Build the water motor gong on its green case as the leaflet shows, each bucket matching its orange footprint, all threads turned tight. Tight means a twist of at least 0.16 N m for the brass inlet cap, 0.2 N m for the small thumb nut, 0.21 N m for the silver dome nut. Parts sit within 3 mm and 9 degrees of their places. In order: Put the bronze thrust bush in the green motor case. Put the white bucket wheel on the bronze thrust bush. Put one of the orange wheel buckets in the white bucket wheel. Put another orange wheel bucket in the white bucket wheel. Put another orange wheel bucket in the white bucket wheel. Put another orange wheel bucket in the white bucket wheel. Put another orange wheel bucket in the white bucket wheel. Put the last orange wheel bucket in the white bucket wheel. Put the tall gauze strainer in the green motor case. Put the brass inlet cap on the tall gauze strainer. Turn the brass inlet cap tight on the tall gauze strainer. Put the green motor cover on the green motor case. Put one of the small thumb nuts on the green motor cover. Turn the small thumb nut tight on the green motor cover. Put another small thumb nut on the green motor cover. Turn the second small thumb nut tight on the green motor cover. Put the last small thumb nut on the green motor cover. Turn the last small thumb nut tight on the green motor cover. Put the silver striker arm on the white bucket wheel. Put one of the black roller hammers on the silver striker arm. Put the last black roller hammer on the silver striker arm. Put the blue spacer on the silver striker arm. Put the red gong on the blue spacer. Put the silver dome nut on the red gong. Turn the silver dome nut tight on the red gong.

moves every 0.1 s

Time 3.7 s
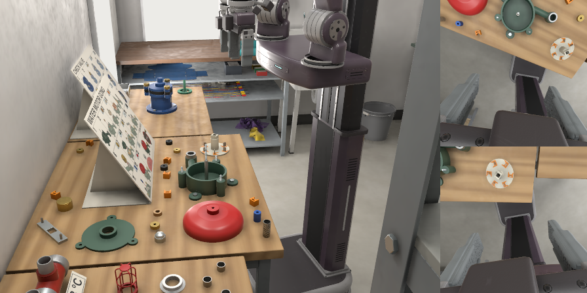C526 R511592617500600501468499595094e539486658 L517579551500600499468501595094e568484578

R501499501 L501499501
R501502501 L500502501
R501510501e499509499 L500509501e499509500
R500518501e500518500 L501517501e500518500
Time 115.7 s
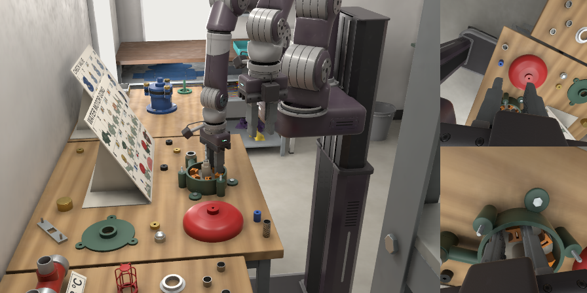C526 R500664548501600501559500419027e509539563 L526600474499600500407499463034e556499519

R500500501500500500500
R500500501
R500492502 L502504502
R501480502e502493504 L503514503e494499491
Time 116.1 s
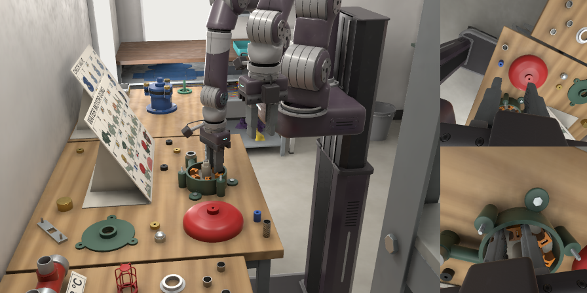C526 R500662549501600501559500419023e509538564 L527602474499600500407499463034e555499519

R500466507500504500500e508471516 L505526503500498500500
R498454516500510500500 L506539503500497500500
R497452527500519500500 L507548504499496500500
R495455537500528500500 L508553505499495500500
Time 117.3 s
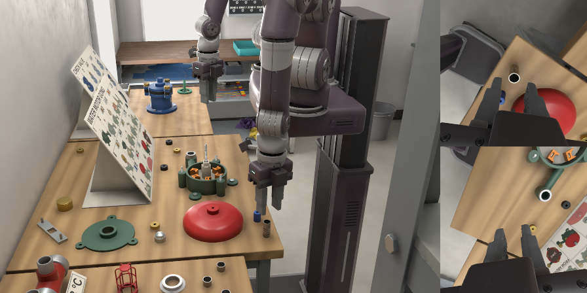C526 R493621590500600499427499432023e523504604 L533653477500600500413500451034e538526486

R494482544501544500500 L500500501500499500500
R494483544501544500500 L500499500
R494484544501545499500 L500500500500500500500
R495485544501544499500
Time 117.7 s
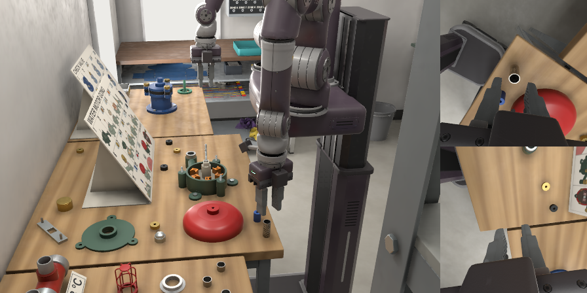C526 R491614608500600499400500490023e530500612 L533653477500600500413500450034e538527486

R495485545501545500500
R494486545502544500500
R494486546502544499500
R494487546501544499500
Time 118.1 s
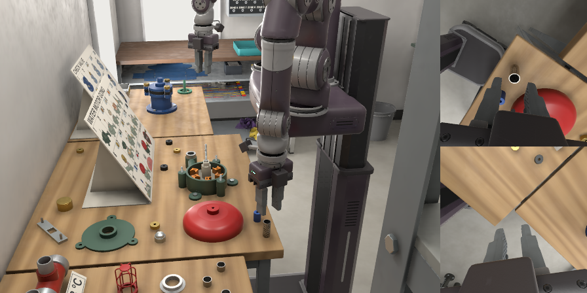C526 R488608627500600499415500553023e533499616 L533653477500600500413500450034e538527487

R494487548501542500500
R493486553501539499500
R493486554501532499500
R494488552502523499500
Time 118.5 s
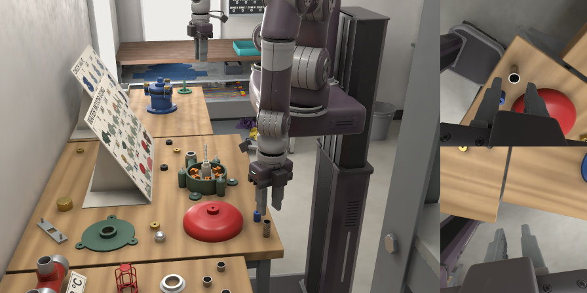C526 R485603648500600499453501588023e531499622 L533653477500600500413500450034e538527487

R495490545502514500500
R496493533501507500500
R498495521
R499498509
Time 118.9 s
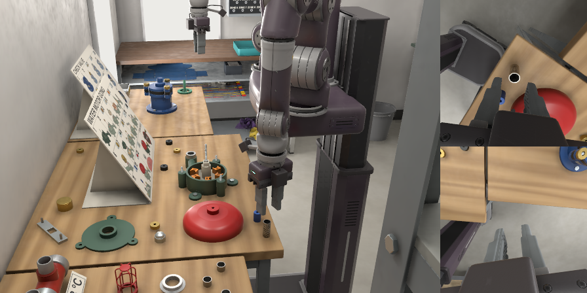C526 R483600660500600500461500592023e527500627 L533653477500600500413500450034e538527487

hold
hold
hold
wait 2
L500500499
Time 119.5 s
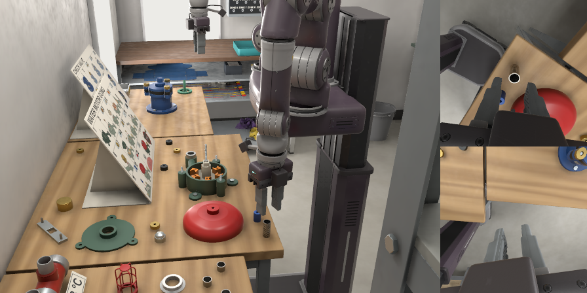C526 R483600660501600500461500592023e527500627 L533653477500600500413500450034e538527487

hold
hold
hold
L500505501
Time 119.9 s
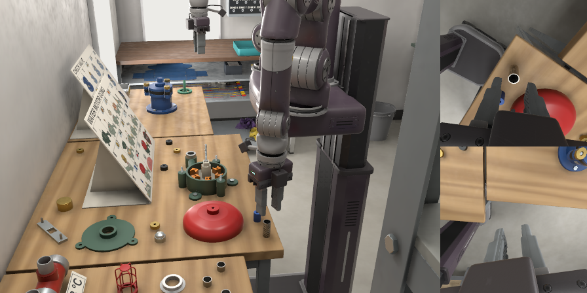C526 R483600660501600500461500592023e527500627 L533653477500600500413500450034e538527486

L499512501
L499518500
L499519500
L500516501
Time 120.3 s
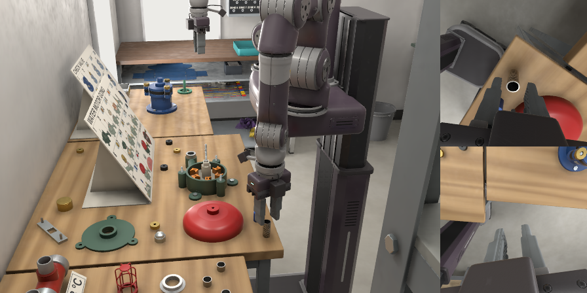C526 R483600660501600500461500592023e527500627 L532661477500600500413500450034e537534486

L500512501
L500506500
hold
hold
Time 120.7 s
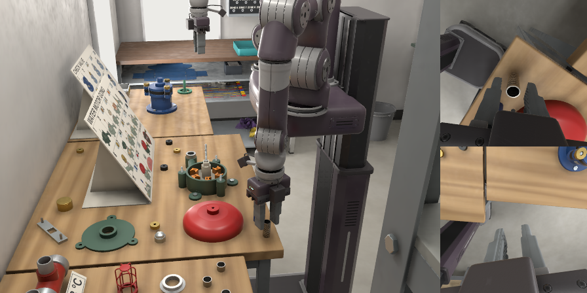C526 R483600660501600500461500592023e527500627 L532663477500600500413500450034e537537486

L501499500500500500482
hold
hold
hold
L499498500
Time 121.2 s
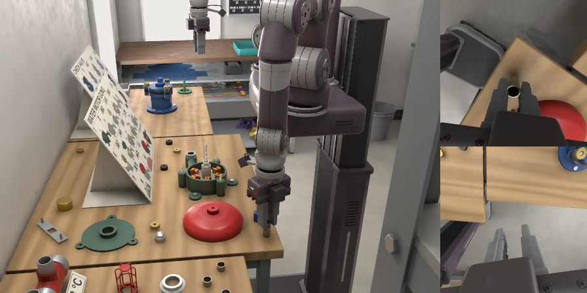C526 R483600660501600500461500592023e527500627 L532663477500600500413500450019e537537486

L494489500500501500500
L487479502500502500500
L474473507500505500500
Re500501500 L461471512500509500500e467472508
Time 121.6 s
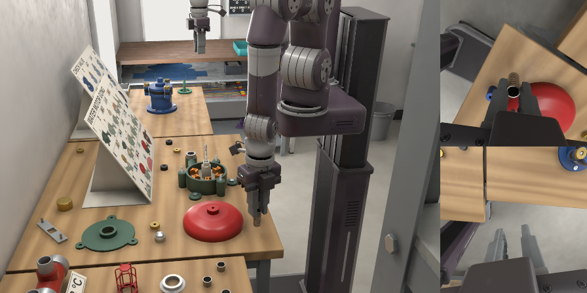C526 R483600660500600500461500592023e527500627 L524654479499600499411499455019e532530486

L455474517500514500500
L454476520500517500500
R500499500 L461481520501517500500
R501499500 L469485518500517500500
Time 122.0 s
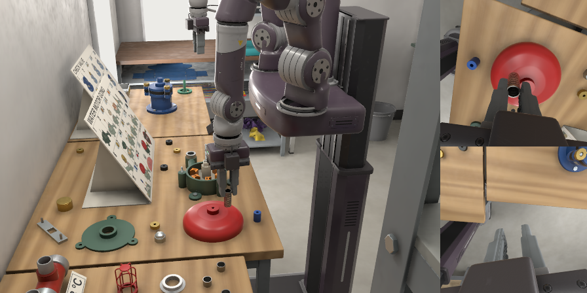C526 R483600660501600501461500592023e527500627 L506646487500600500403500478019e519521494

L474488517500516500500
L475489519501516500500
L469488527501520500500
L463486536501526500500
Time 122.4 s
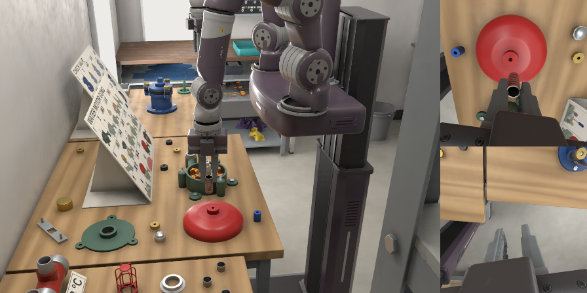C526 R483600660500600501461500592023e527500627 L494640497500600499400500505019e516518504

L463486544501529500500
L467488548501529501500
L472490552501529501500
L477491555501529500500
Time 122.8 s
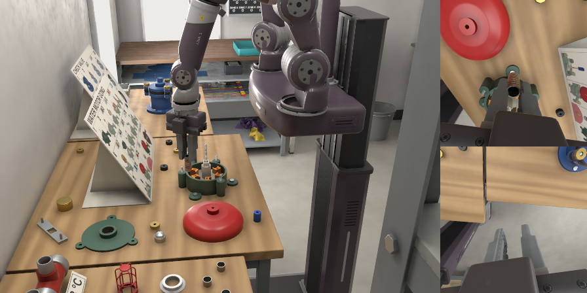C526 R483600660501600501461500592023e527500627 L480636517500600498411501546019e512517517

L482494556501529500500
L488497558501529500500
L493500559502528500500
L499503559502527500500
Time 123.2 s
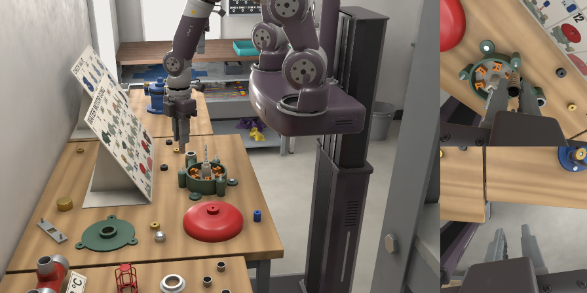C526 R483600660501600501461500592023e527500627 L474635542500600498438501578019e510518532

L504507560501524500500
L508511558501520500500
L511517551501514500500
L511522540501509500500
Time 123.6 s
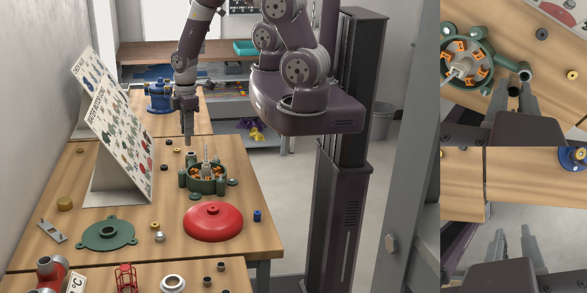C526 R483600660501600500461500592023e527500627 L477641565500600498460502592019e509524547

L509522525
L506519512502502500500
L503511504
hold
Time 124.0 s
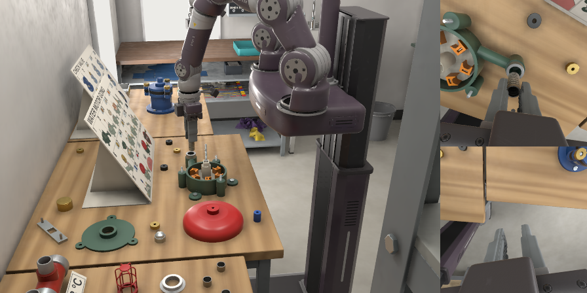C526 R483600660501600500461500592023e527500627 L479648571500600499462501593019e507530553

hold
hold
hold
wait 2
L502500498
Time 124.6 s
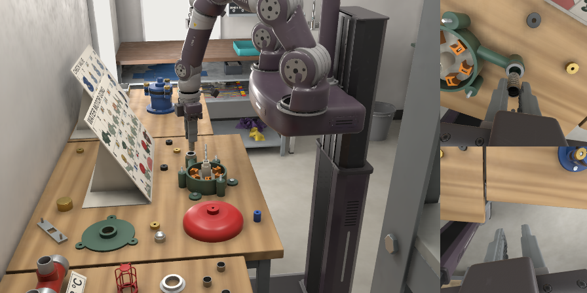C526 R483600660501600500461500592023e527500627 L479648571500600499462500593019e507530553

hold
L501499499
hold
hold
L499500500
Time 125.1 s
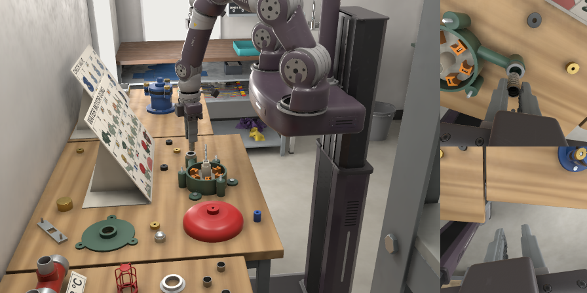C526 R483600660501600500461500592023e527500627 L479648570500600499462500593019e507530553

L497502500
L498507499
L500511499
L501516499
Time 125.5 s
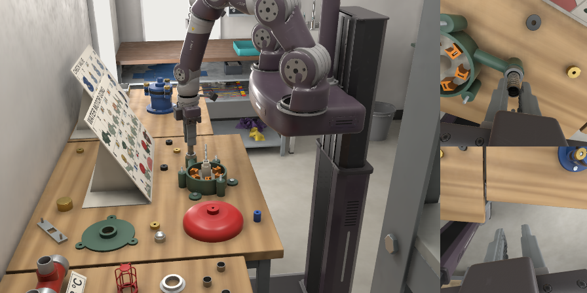C526 R483600660501600500461500592023e527500627 L478652571500600499462501593019e506532553

L502520499
L501519499
L501515499500500501500
L501508499
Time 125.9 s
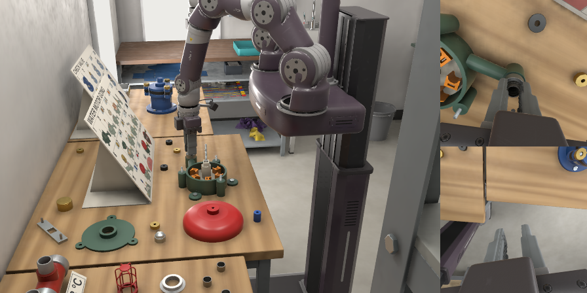C526 R483600660501600500461500592023e527500627 L478659571500600499462501593019e503539555

hold
hold
hold
L501500499500500500537
hold
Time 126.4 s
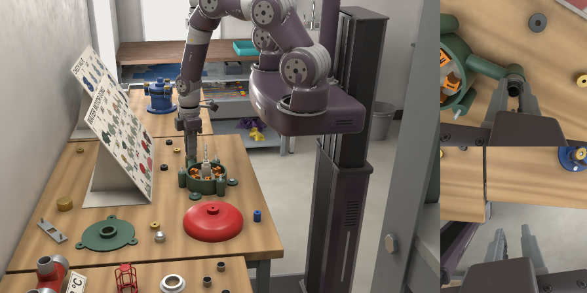C526 R483600660501600500461500592023e527500627 L478660571499600499462500593024e503539555

hold
hold
L501497500
L501487499
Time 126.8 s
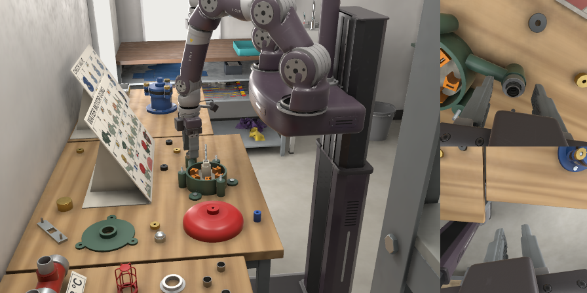C526 R483600660501600500461500592023e527501627 L478659571499600499462501593056e503539555

L500477496
L496470485501497500500
L492469473500493500500
L488473460500488500500
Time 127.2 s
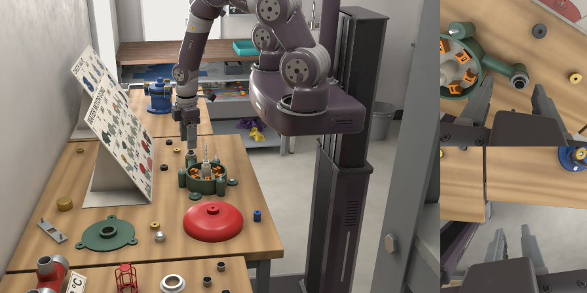C526 R483600660501600500461500592023e527500627 L476648565499600500458500591056e505530549

L485479451500482500500
L484484446500477500500
L484488446499475500500
L484492446499474500500
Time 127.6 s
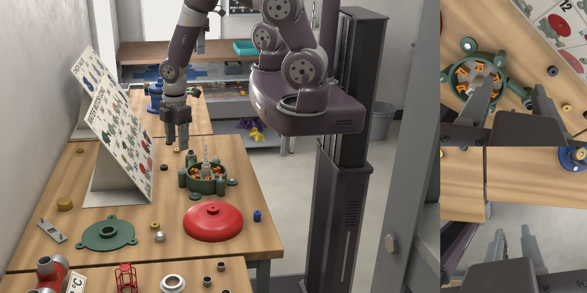C526 R483600660501600500461500592023e527501627 L470641543499600500432499574056e504524534

L484494445499474500500
L483495445499473500500
L483496445499473500500
L483498445499474500500
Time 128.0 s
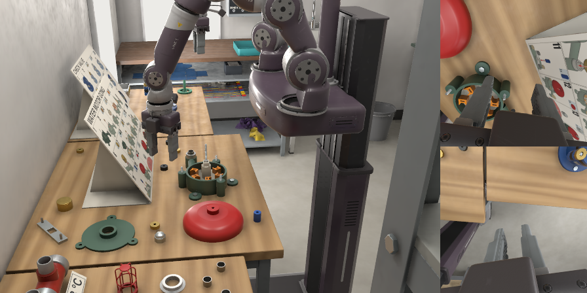C526 R483600660501600500461500592023e527501627 L462639520500600500409500542056e502524520

L483499444499474500500
L484500445499476501500
L484500446499479501500
L485501450499484501500
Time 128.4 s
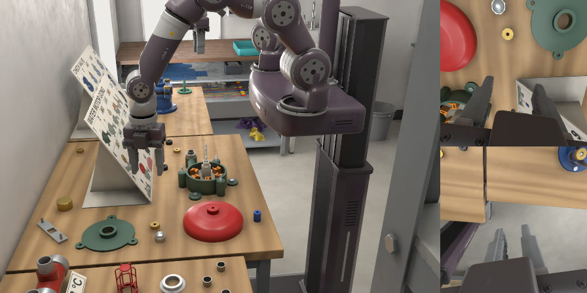C526 R483600660501600500461500592023e527500627 L455639497499600500400499508056e499528507

L487502456499490500500
L490501467499495500500
L493501477
L497500488
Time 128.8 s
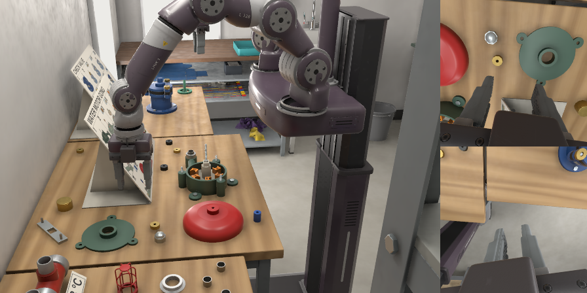C526 R483600660501600500461500592023e527500627 L451640482500600500400500499056e497533499

hold
hold
hold
hold
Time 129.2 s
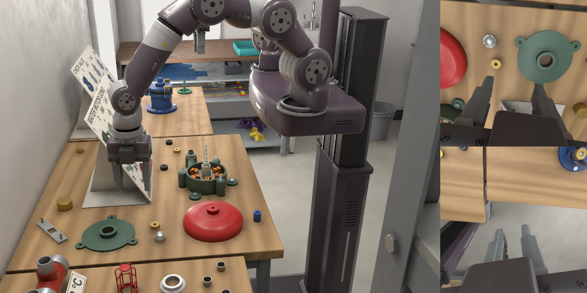C526 R483600660501600500461500592023e527500627 L451639481500600499400500499056e497533498

hold
B504501500
B515504500
B530507500
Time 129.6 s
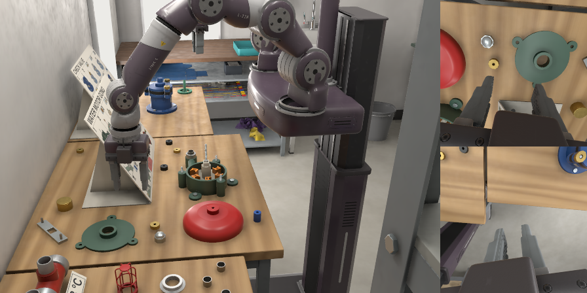C526 R481600659500600500461500592023e525500626 L448639480499600499400499499056e494533497

L496502498 B542510499
B549512499
B548512499
B541510500
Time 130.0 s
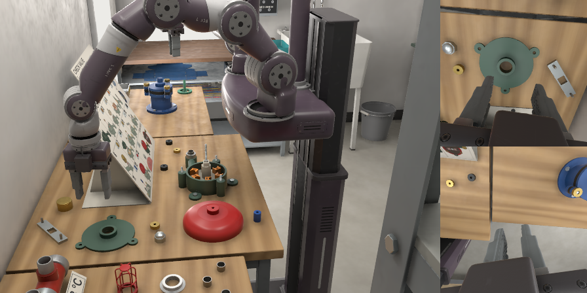C526 R459600651501600501461500592023e506501619 L426640472500600500400500499056e476533491

B529507500
L507496502500499501500 B513503500
L506496502
L504496502500500501500
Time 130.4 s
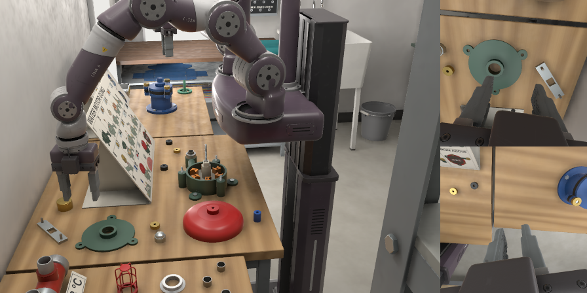C526 R456600649500600500461500592023e500500616 L423639470499600500400499498056e469532488

hold
hold
hold
hold
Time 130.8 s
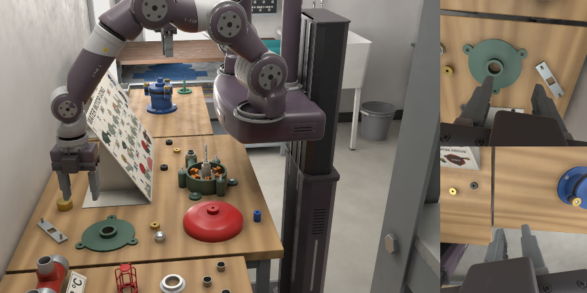C526 R455600649501600500461500592023e499501617 L422640470499600500400499498056e468533488

hold
hold
hold
L489499502
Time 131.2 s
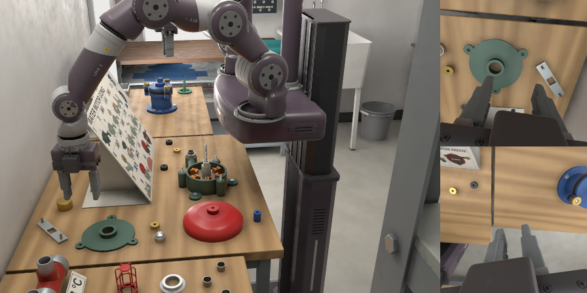C526 R455600649500600500461500592023e499500616 L422639471499600500400499498056e468533488

L476501505
L465507512
L459513520
L459519529
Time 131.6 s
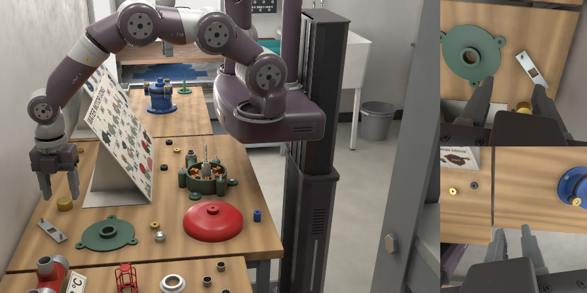C526 R455600649501600500461500592023e499500616 L406643477500600500400500498056e461542491

L464522537
L472524544
L481524548500500501500
L490521547
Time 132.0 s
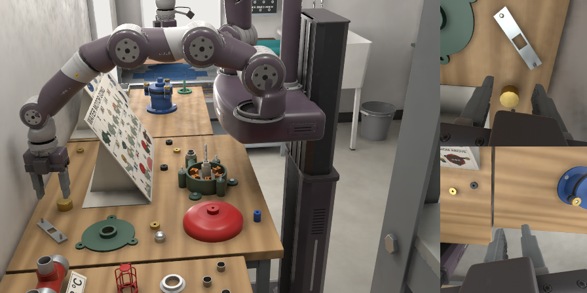C526 R455600649501600500461500592023e499500616 L395654496500600499400500498056e453557501

L497517542500500501500
L501512532
L504508522
L504503511
